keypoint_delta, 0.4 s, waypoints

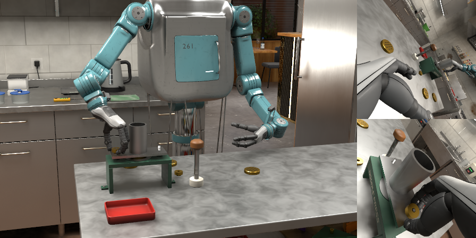R -197 424 1358, 0 100 0, 80 0 -60, 32, tips 14 23 124, 22 71 125, 4 69 125. L 224 459 1692, -99 -13 -1, 3 -31 95, 96, tips 15 12 123, 21 -106 124, 4 -106 125. Base. Camera 556, 0 23 97, 100 -1 0

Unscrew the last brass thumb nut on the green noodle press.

R497498500525504519510496468t501493500i499506500m500510500 L500500500 B500500500
